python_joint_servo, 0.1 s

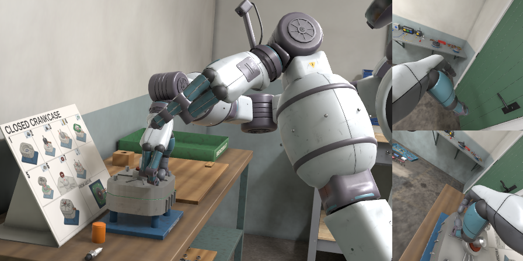R joints 99 24 -70 98 86 -69 -18, 677 131 986, 0 0 -100, 6 100 0, 9, tips 24 38 133, 26 79 136, 9 54 92. L joints 37 55 33 139 25 -116 108, 532 589 1232, 79 5 -61, 9 -100 4, 68, tips 21 2 153, 21 -118 155, 9 -54 93. Torso joints 439. Base. Camera 272 1553 1380, 21 -96 -17, -97 -23 7
right.servo_j([1.723, 0.416, -1.217, 1.705, 1.492, -1.206, -0.321])
right.gripper.move(0.009)
right.move_thumb(0.024, 0.038, 0.133)
right.move_index(0.026, 0.079, 0.136)
right.move_middle(0.009, 0.054, 0.092)
left.servo_j([0.651, 0.968, 0.576, 2.420, 0.430, -2.017, 1.880])
left.gripper.move(0.068)
left.move_thumb(0.021, 0.002, 0.153)
left.move_index(0.021, -0.118, 0.155)
left.move_middle(0.009, -0.054, 0.093)
torso.move(0.439)
base.move(0.000, 0.000, 0.000)

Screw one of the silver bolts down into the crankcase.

right.servo_j([1.723, 0.354, -1.189, 1.574, 1.690, -1.332, -0.726])
right.gripper.move(0.006)
right.move_thumb(0.024, 0.041, 0.133)
right.move_index(0.026, 0.076, 0.136)
left.servo_j([0.651, 0.968, 0.578, 2.420, 0.431, -2.016, 1.879])
left.move_index(0.021, -0.118, 0.154)
